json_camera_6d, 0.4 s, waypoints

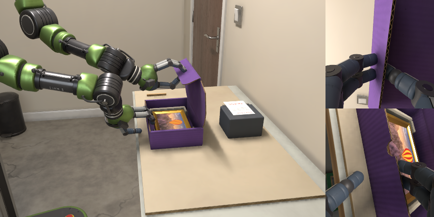R -64 57 1017, 62 28 73, 69 -64 -34, 44, tips 0 -31 145, 12 30 146, -12 30 146. L 66 -120 990, 99 -15 6, 11 90 43, 0, tips 0 6 142, 12 -10 145, -12 -10 144. Base. Camera 1389, -2 -91 -42
{"right": {"position": [-0.064, 0.057, 1.017], "rotation": [-0.374, -0.717, 0.588, 0.692, -0.638, -0.337], "gripper": 0.044, "thumb": [0.000, -0.031, 0.145], "index": [0.012, 0.030, 0.146], "middle": [-0.012, 0.030, 0.146]}, "left": {"position": [0.066, -0.120, 0.990], "rotation": [0.121, 0.414, -0.902, 0.114, 0.897, 0.426], "gripper": 0.000, "thumb": [0.000, 0.006, 0.142], "index": [0.012, -0.010, 0.145], "middle": [-0.012, -0.010, 0.144]}, "base": [0.000, 0.000, 0.000]}

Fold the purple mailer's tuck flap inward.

{"right": {"position": [-0.063, 0.057, 1.016], "rotation": [-0.374, -0.717, 0.588, 0.693, -0.638, -0.337], "gripper": 0.044, "thumb": [0.000, -0.031, 0.145], "index": [0.012, 0.030, 0.146], "middle": [-0.012, 0.030, 0.147]}, "left": {"position": [0.063, -0.126, 0.987], "rotation": [0.123, 0.418, -0.900, 0.040, 0.904, 0.426], "gripper": 0.000, "thumb": [0.000, -0.004, 0.137], "index": [0.012, 0.005, 0.138], "middle": [-0.012, 0.003, 0.138]}, "base": [0.000, 0.000, 0.000]}
